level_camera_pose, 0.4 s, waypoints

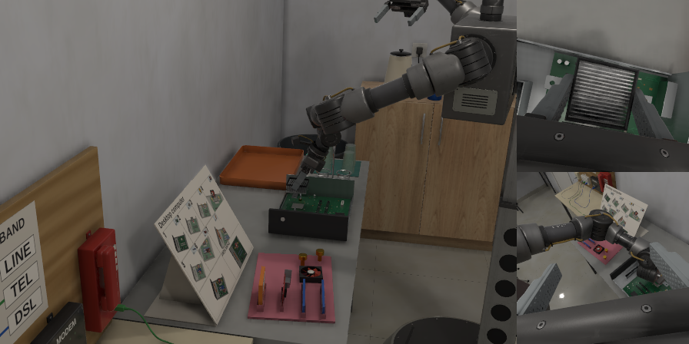R 427 226 1958, -59 50 -64, -73 1 68, 110. L 144 778 1962, -46 88 9, 21 1 98, 70. Base. Camera 893, 0 35 94, 100 -1 0
R607556740441550436427501568110 L536694741454588509521501598070 B500500500

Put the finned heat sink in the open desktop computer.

R607556739441550436427501568110 L537703745454588510521500598060
